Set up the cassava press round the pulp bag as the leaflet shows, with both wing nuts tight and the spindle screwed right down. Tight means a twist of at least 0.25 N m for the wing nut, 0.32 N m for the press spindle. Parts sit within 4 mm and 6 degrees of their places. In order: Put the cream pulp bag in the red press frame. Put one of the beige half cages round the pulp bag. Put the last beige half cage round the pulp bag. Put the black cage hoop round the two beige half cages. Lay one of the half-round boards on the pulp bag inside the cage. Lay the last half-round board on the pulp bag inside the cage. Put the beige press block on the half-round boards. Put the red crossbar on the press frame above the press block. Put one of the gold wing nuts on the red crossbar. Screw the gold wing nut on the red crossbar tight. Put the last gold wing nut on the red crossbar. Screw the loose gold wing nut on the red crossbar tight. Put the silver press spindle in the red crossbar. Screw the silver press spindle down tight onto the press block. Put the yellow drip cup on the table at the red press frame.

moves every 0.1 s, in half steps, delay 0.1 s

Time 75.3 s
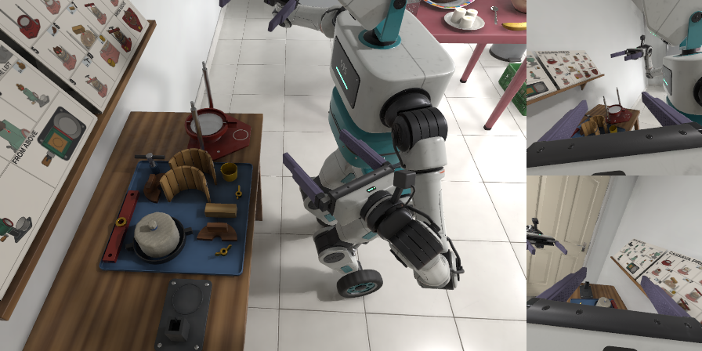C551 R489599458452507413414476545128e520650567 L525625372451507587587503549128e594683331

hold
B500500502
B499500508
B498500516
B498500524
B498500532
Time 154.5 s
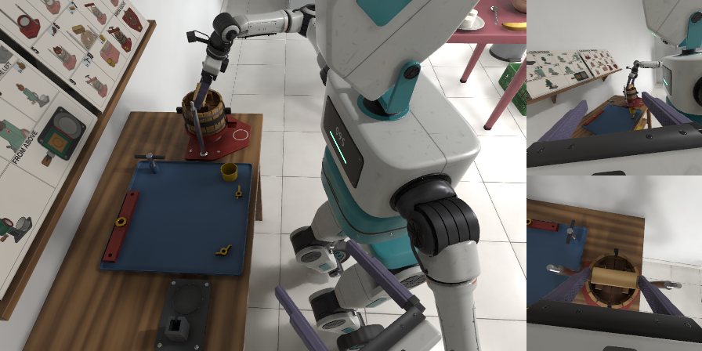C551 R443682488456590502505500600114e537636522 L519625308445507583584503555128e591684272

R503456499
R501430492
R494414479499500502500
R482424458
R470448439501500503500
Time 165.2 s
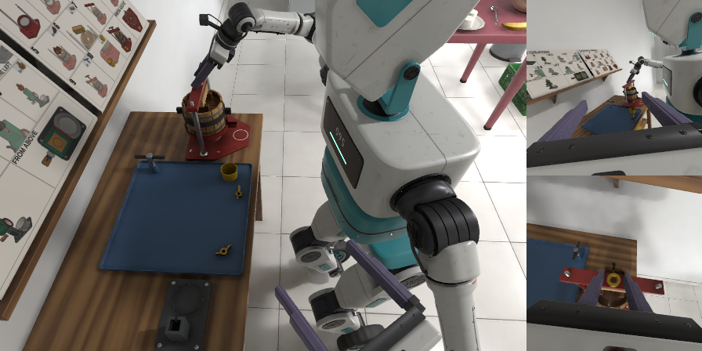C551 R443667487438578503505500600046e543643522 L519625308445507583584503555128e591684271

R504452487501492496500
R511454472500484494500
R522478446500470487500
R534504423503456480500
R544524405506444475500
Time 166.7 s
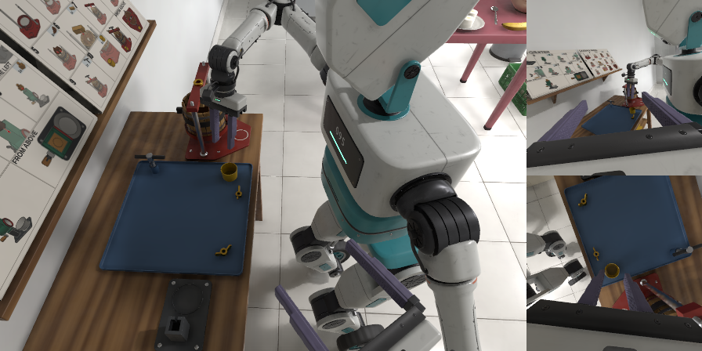C551 R468691434492598485412500547046e510619510 L519625308445507583584503555128e591683272

R528590440515460494500e415496421
R525580445514464496500e423504420
R520568452511468499500e437508422
R516550465508476501500
R509532478506486500500
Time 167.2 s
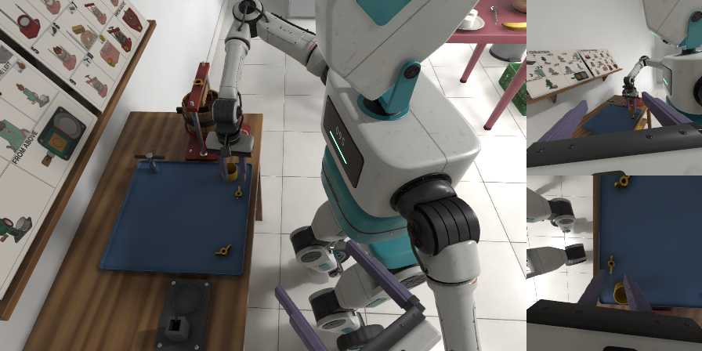C551 R475714419500600497401500513046e488618489 L519625308445507583584503555128e591683272

R504516489502494501500
hold
hold
hold
hold
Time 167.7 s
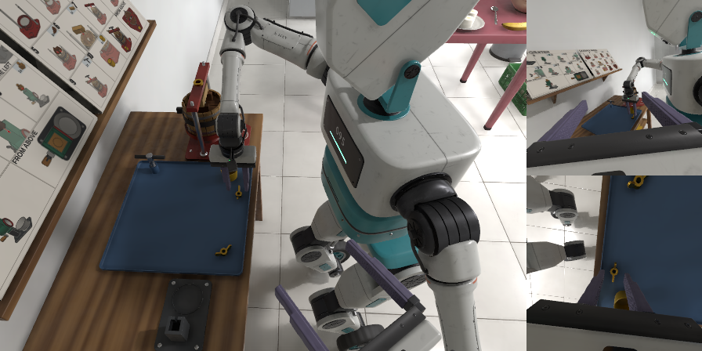C551 R476718416500600500400500506046e484619483 L519625308445507583584503555128e591683272

R500500500500500500490
hold
hold
hold
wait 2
R500510500
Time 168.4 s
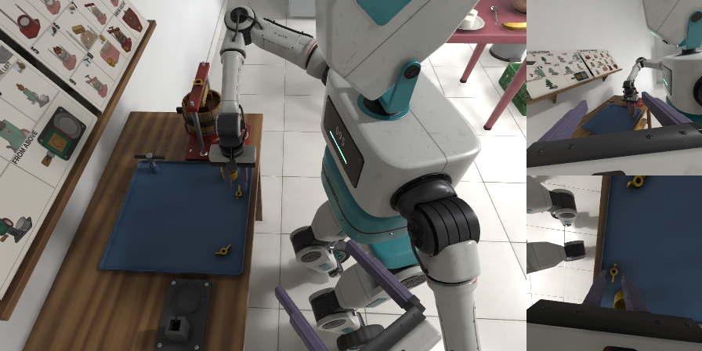C551 R476718416500600500400500506036e484619483 L519625308445507583584503555128e591683272

R501528498500498500500
R501538498
R501538498
R501528498
R500512500
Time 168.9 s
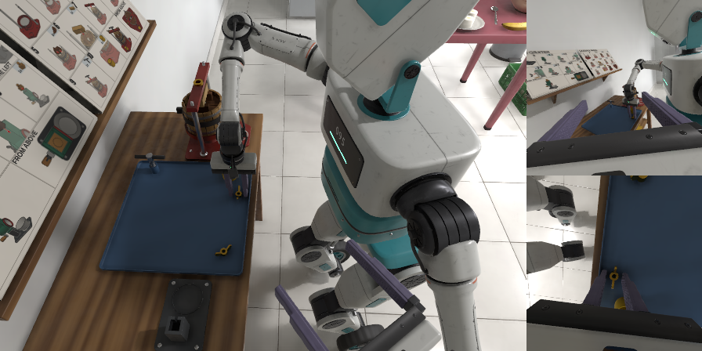C551 R476726415500600500400500506036e482623481 L519625308445507583584503555128e591683272

hold
hold
R500500500500500500464
hold
hold
hold
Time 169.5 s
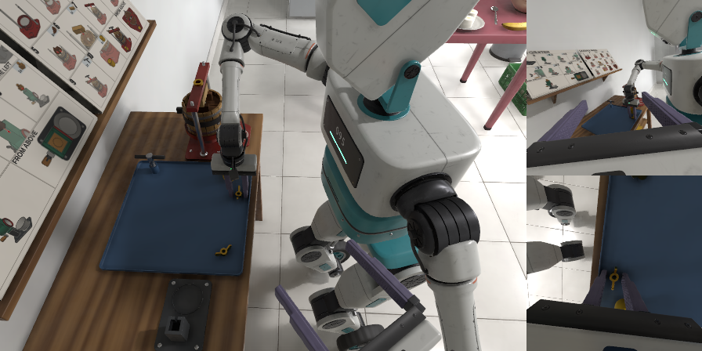C551 R476727415500600500400500505034e482624481 L519625308445507583584503555128e591683272

hold
hold
R499488502
R498470506
R494448519
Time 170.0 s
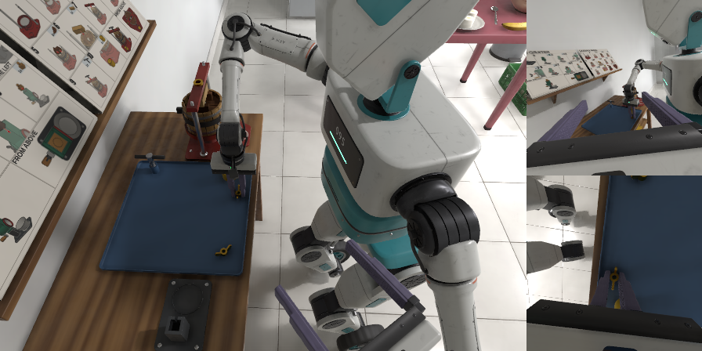C551 R476725416500600500400500505020e482623482 L519625308445507583584503555128e591683272

R489426540e537462548
R484418560
R479420575
R476424585
R475428589
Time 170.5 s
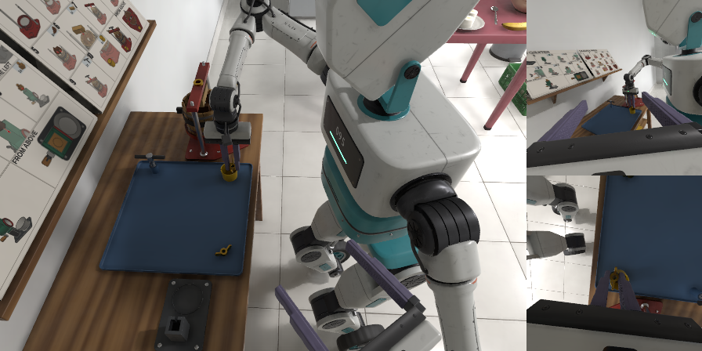C551 R472705430500600499400500505020e494616496 L519625308445507583584503555128e591684272

R474428590
R474428590
R475428589
R474428590
R474428590e537504521
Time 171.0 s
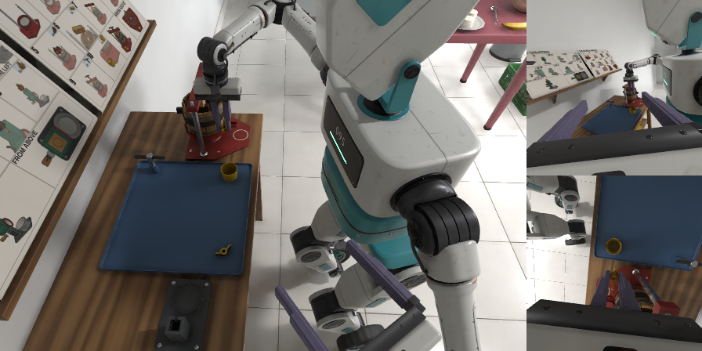C551 R465685454500600499400500505020e512619512 L519625308445507583584503555128e591684272

R474428590
R474428590
R474430592
R470438596
R470456604
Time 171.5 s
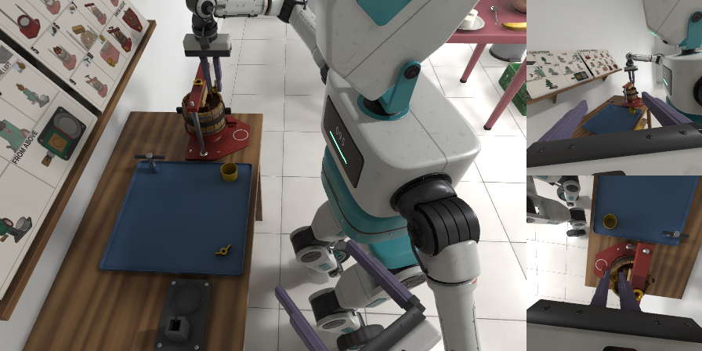C551 R459666479500600499400500505020e520621516 L519625308445507583584503555128e591683272

R468474609
R467488613502502501500
R468496609
R472502598e491490495
R479508577e491488495
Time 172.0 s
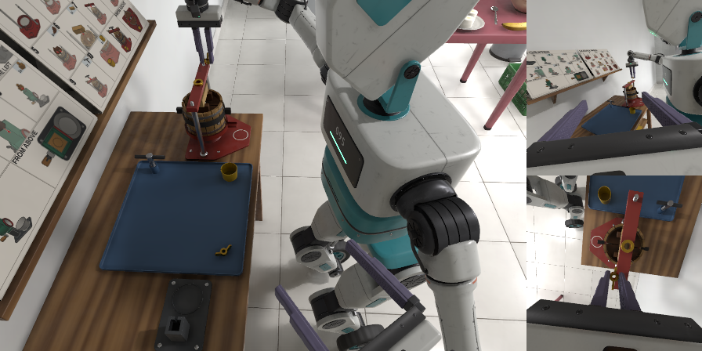C551 R451661508500600498400500506020e520621516 L519625308445507583584503555128e591684272

R485512552e497490497
R490512530e494498498
R496506513e500502500
hold
hold
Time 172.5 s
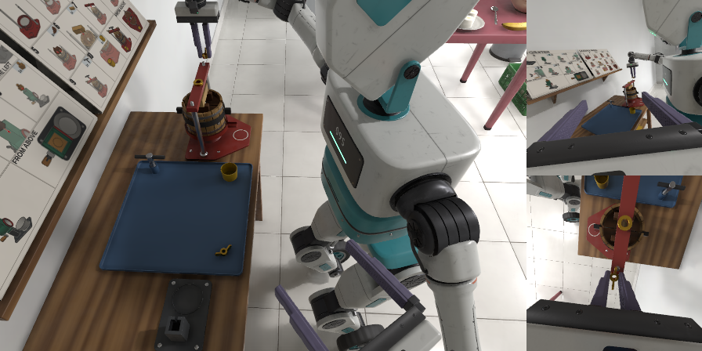C551 R448663518500600500400500506020e519619515 L519625308445507583584503555128e591683272

hold
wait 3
R496502492
R492504485
R490506484503500499500
R492506487
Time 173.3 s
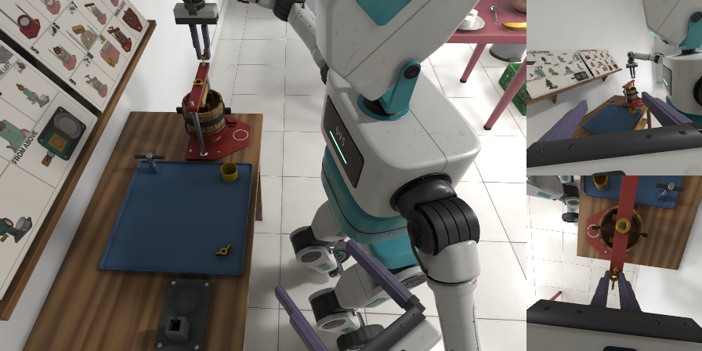C551 R447664516500600500400500506020e519619515 L519625308445507583584503555128e591683272

R494506492500500500500
R499506497
R500508500
R500508500
R500510500
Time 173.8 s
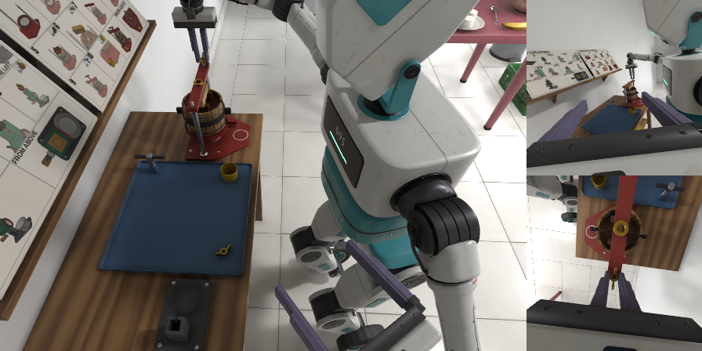C551 R446666514500600501400500506020e518619515 L519625308445507583584503555128e591683272

R500512500
R500508500
R500504500500506500500
R500504500500538500500
R500504500500574500500
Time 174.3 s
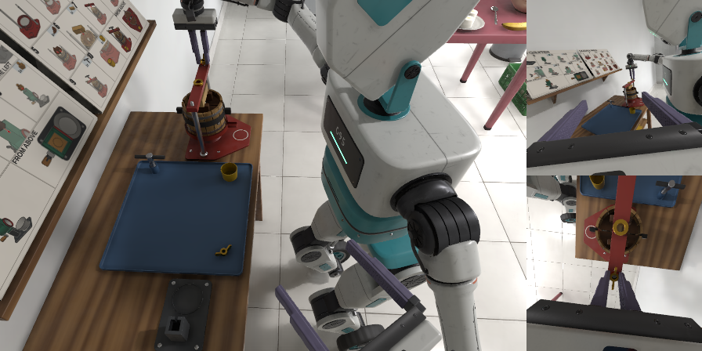C551 R446667514500600501401500511020e518620515 L519625308445507583584503555128e591683272

R498504499500590500500
R498504499500594500500
R498504499499594502500
R500504500499594502500
R500504500500592500500e502496501
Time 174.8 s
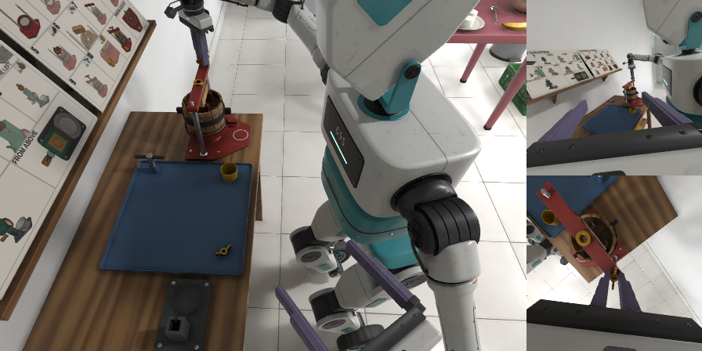C551 R446667514500600500442500582020e518620515 L519625308445507583584503555128e591683272

R500504500500592500500
R498504499500594500500
R500504500500588500500
R500504500500554500500
R500504500500520500500
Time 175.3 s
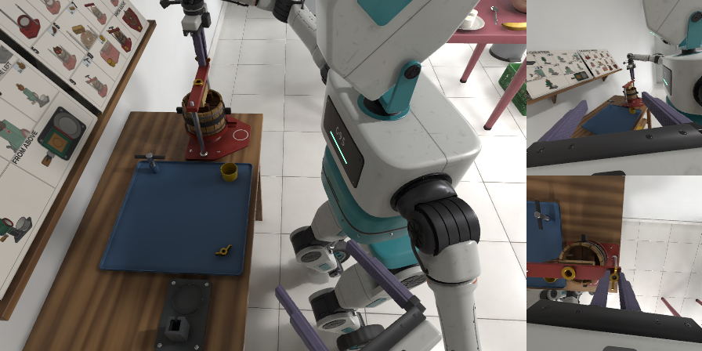C551 R446667514500600500520500598020e518620515 L519625308445507583584503555128e591683272

hold
hold
R500500500
hold
hold
hold
R500500500500500500540
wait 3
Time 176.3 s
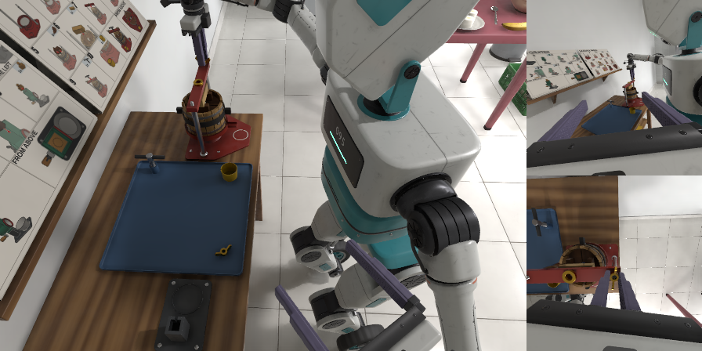C551 R446667514500600500523500597020e518620515 L519625308445507583584503555128e591683272

hold
hold
R501500498
R519498481501492503500
R541496459502480507500
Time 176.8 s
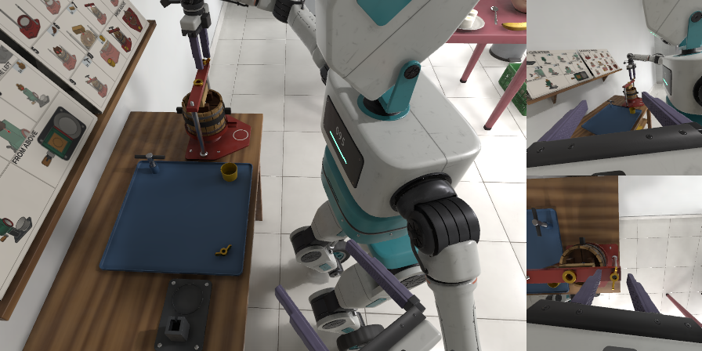C551 R447667514500600500523500597060e518620515 L519625308445507583584503555128e591683272

R538496449501474511500
R521500448501474509500
R493500451501474504500
R470500458499474502500
R453500476499474502500
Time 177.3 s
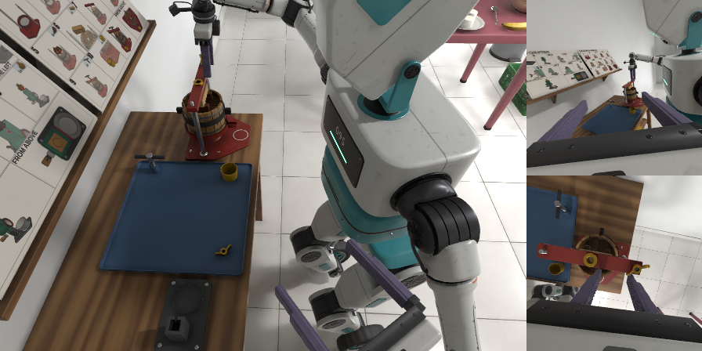C551 R451666501493600501499499600060e525626519 L519625308445507583584503555128e591683272

R446500499502474501500
R453500520502474501500
R469502536502476501500
R496502549502476501500
R520500553502474501500
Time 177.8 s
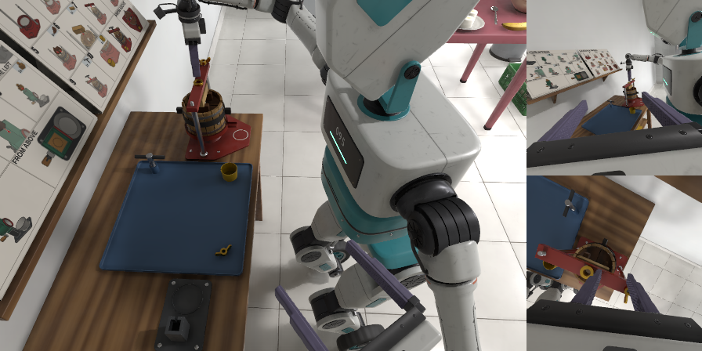C551 R441667504493600501476498597060e517620515 L519625307445507583584503555128e591683272

R546500547502474501500
R563502533502476501500
R568502512502476501500
R561500489503476499500
R540500467503474499500
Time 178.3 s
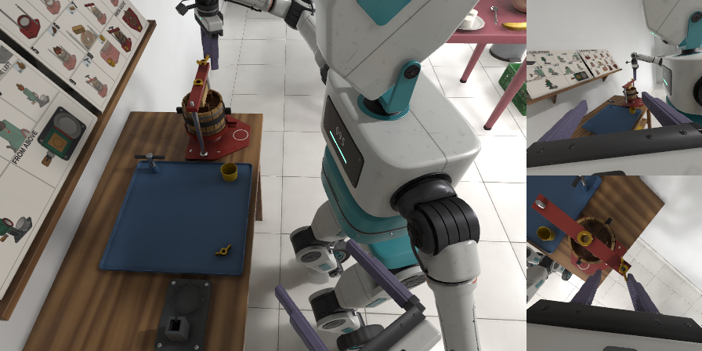C551 R454667512491600501453495588060e528628520 L519625308445507583584503555128e591683272

R520500454501474498500
R493500451501476498500
R468500456503476499500
R454500472503474499500
R448500491500474500500
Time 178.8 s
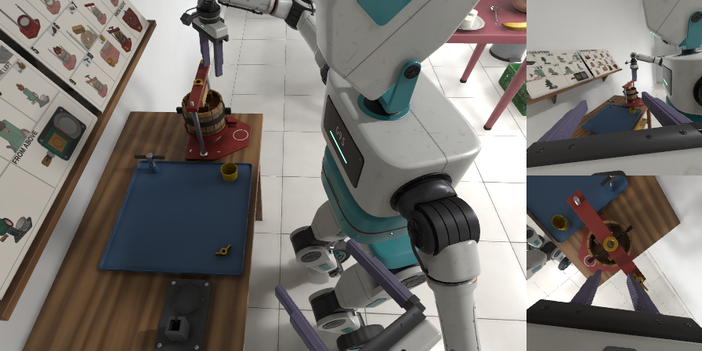C551 R454667502492600501434494574060e528628520 L519625308445507583584503555128e591683272

R458500520500474500500e477474488
R472502541502474501500e487484494
R491500558501476503500e506500502
R514502566502476501500
R535500558504474501500
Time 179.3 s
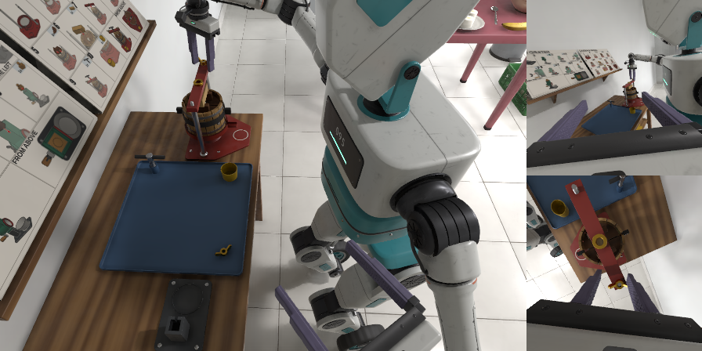C551 R447667510492600500417494556060e523623517 L519625307445507583584503555128e591684272

R553500545504474499500
R556500521504476499500
R551500494503476499500
R537502470503476499500
R520500452503476499500
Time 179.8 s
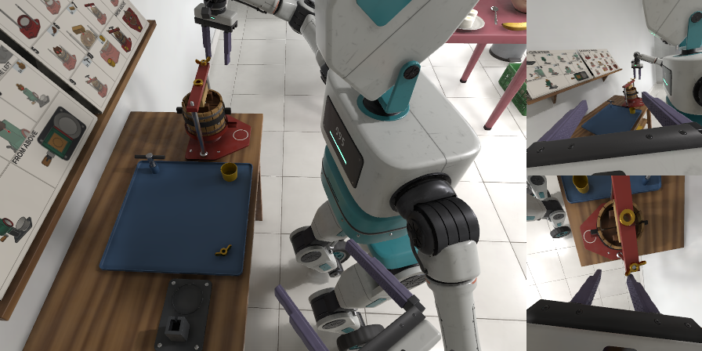C551 R460667516491600501406492534060e532633521 L519625308445507583584503555128e591684272

R497500446501474498500
R477500450501474498500
R459500472503474499500
R451500496503474499500
R454500523500474500500
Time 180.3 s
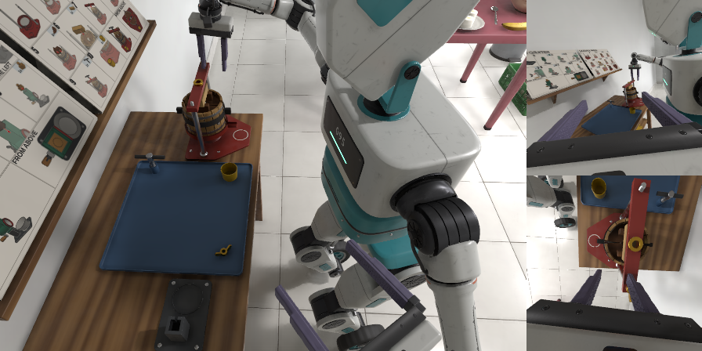C551 R455667506493600501401493511060e529630520 L519625308445507583584503555128e591684272

R461498546501476503500
R479500565501476503500
R498500571502474501500
R522502562504476499500
R537500546504476501500
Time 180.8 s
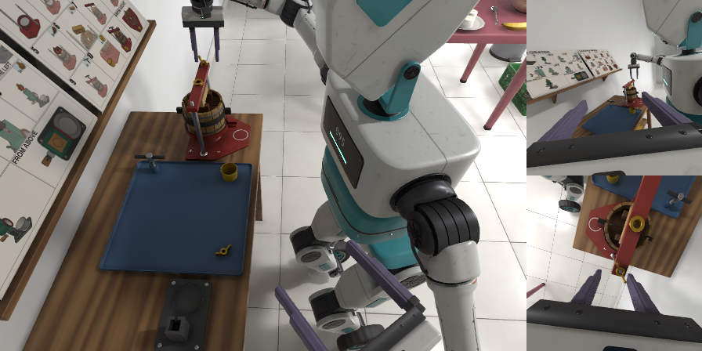C551 R449667520493600500401493486060e524626518 L519625308445507583584503555128e591684272

R544500519504476501500
R549500493504476499500
R540500467503474499500
R525500449503474499500
R502498448503474499500
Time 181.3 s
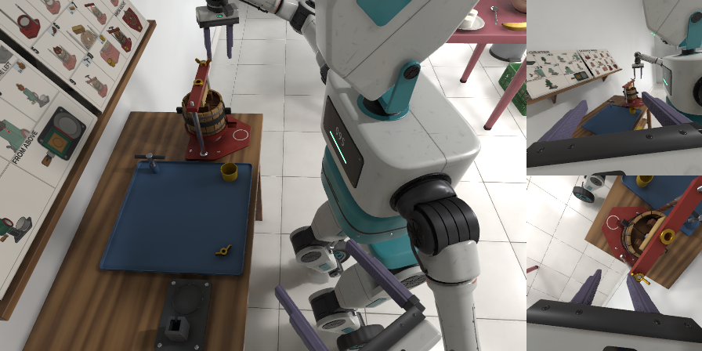C551 R460667519491600501407492463060e533633521 L519625308445507583584503555128e591684272

R480498453501474498500
R458500473501474498500
R447500495501474498500
R442500521501474498500
R446498543501476498500e462456481
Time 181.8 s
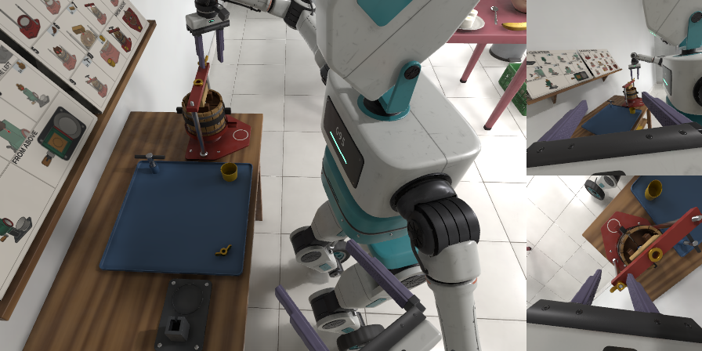C551 R452667513493600501419495442060e527628519 L519625308445507583584503555128e591684272

R464498558501476496500
R484496562502476494500
R497504520501484492500
R502510469
R504510449501498498500
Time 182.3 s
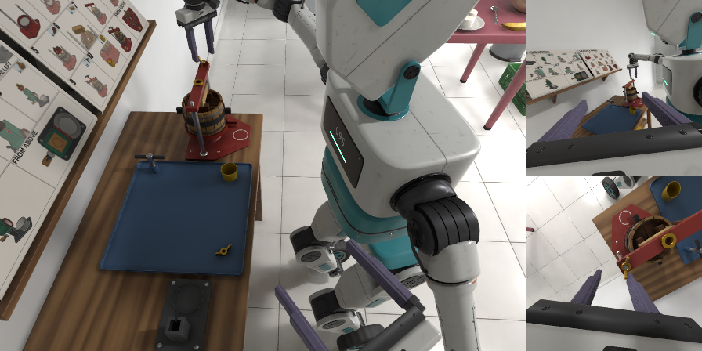C551 R445667522499600499431499427060e518620515 L519625308445507583584503555128e591684272

R506506458501500498500
R502504475
hold
R501500498
hold
R501500498500500500460
R500500500500500500460
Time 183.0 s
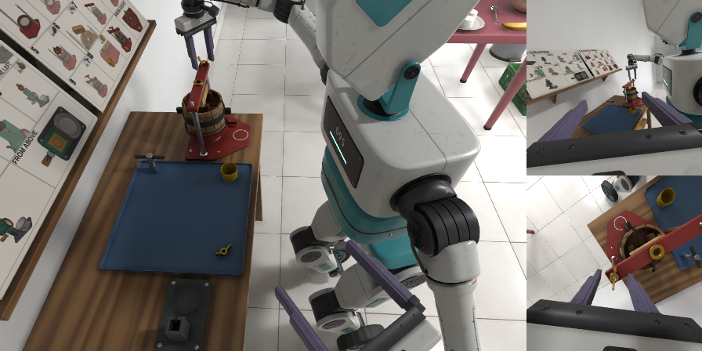C551 R446669514500600500431500427060e519620515 L519625308445507583584503555128e591684272

R500500500500500500460
hold
R500500500500500500460
hold
hold
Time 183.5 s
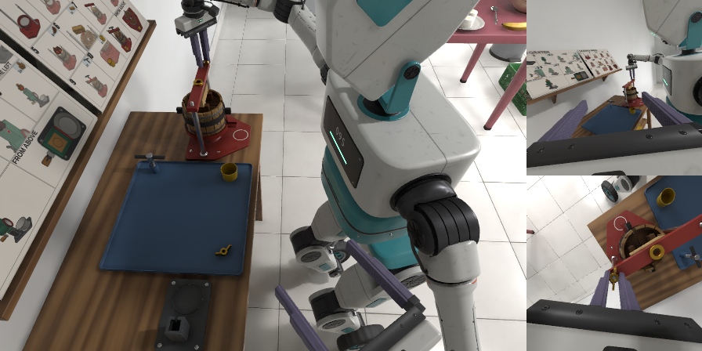C551 R446669514500600500431500427021e519621515 L519625308445507583584503555128e591684272

hold
hold
hold
R498500499500502500500
R498500499500536500500
R498502499500578500500
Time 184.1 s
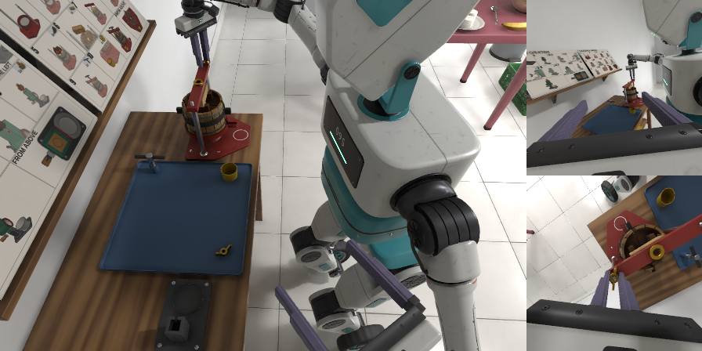C551 R446669514500600500431500428020e519620515 L519625308445507583584503555128e591684272

R500502500500598500500
R500502500500604500500
R500502500500604500500
R500502500500604500500e500494500
R500502500500604500500
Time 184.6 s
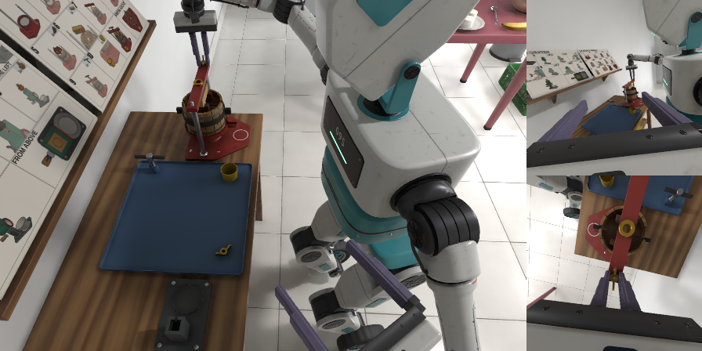C551 R446669514500600500400500506020e518621515 L519625308445507583584503555128e591684272

R500502500500604500500
R502500501500592500500
R502500501500574500500
R502500501500558500500
R502500501500546500500
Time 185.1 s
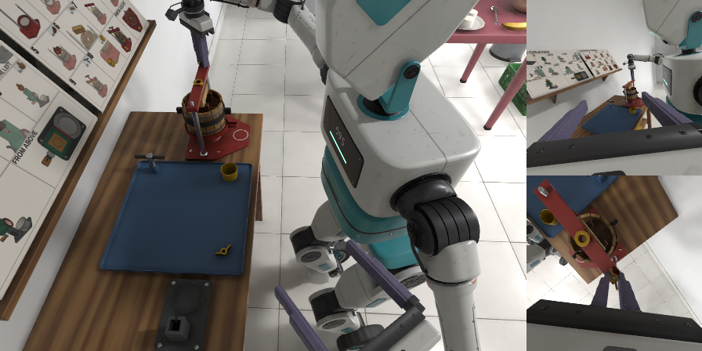C551 R446669514500600500439500580019e519621515 L519625308445507583584503555128e591683272

R503500499500530500500
hold
R503500499501508498500
hold
hold
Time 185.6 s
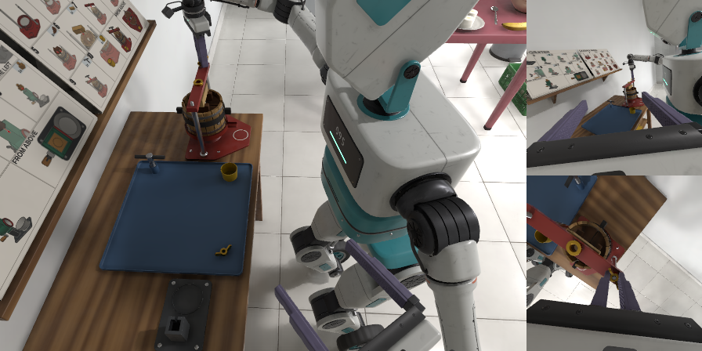C551 R446669514500600500457500590019e519621516 L519625308445507583584503555128e591683272

R500500500500500500500
hold
hold
hold
R500500500500500500523
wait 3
R500494500500502500500
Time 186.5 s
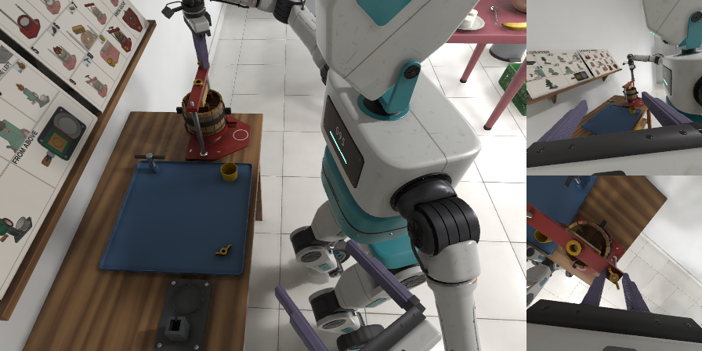C551 R446669514500600500457500590042e519621515 L519625308445507583584503555128e591683272

R501476498
R500456494
R503448478500498500500
R508454458
R512474426500498500500
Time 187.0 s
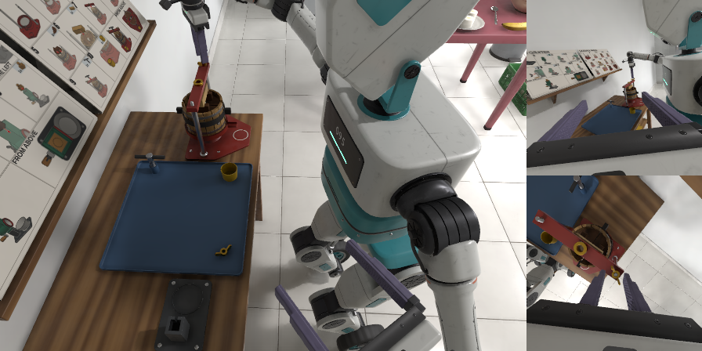C551 R446661512500600500457500590042e517618514 L519625308445507583584503555128e591683272

R514496399500496500500
R517508386501496498500
R519510380499496497500e487484489
R520510376498496499500e482478485
R520510376e475480481
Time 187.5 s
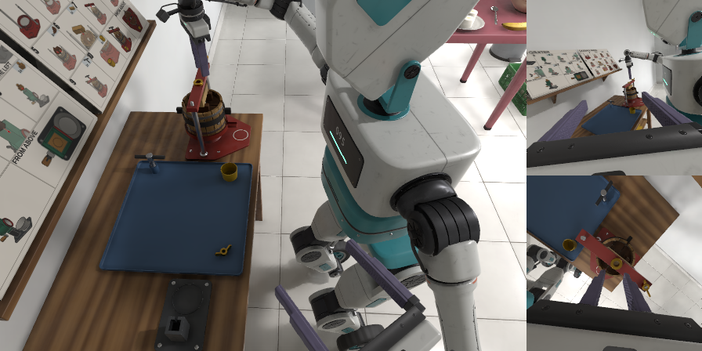C551 R450659486500600501454499589042e515616513 L519625308445507583584503555128e591683272

R519514378498496499500e468476475
R518518377e464474469
R518532382496496499500e459478463
R517548386e458482461
R517560392498496499500
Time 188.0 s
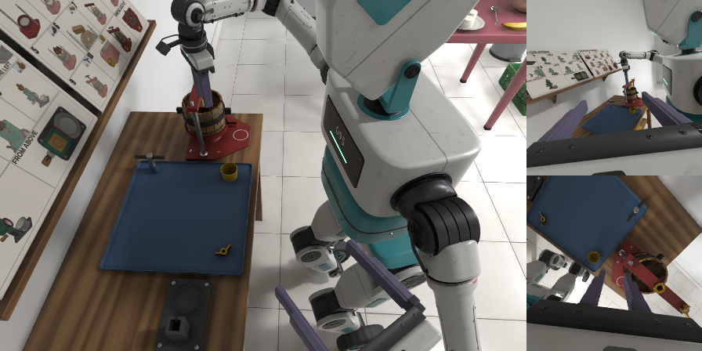C551 R455663453500600501451499587042e506609505 L519625308445507583584503555128e591683272

R516566394
R514568393
R514568395496496499500
R516568396e448498428
R516566394497496501500
